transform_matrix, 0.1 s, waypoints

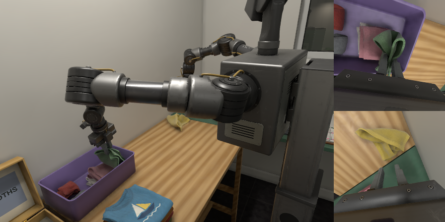R 650 -398 186, 13 -4 -99, 96 -24 14, 31. L 592 302 143, 7 -22 -97, 8 -97 22, 12. Base. Camera -161 784 662, 59 -71 -37, -78 -63 -4
right matrix: 0.247 0.960 0.133 0.650 0.969 -0.245 -0.036 -0.398 -0.002 0.137 -0.991 0.186; gripper: 0.031
left matrix: 0.995 0.078 0.066 0.592 0.091 -0.972 -0.215 0.302 0.047 0.220 -0.974 0.143; gripper: 0.012
base: 0.000 0.000 0.000

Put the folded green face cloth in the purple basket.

right matrix: 0.247 0.960 0.133 0.650 0.969 -0.245 -0.036 -0.398 -0.002 0.137 -0.991 0.185
left matrix: 0.994 0.076 0.074 0.592 0.094 -0.957 -0.275 0.312 0.049 0.281 -0.959 0.128; gripper: 0.011
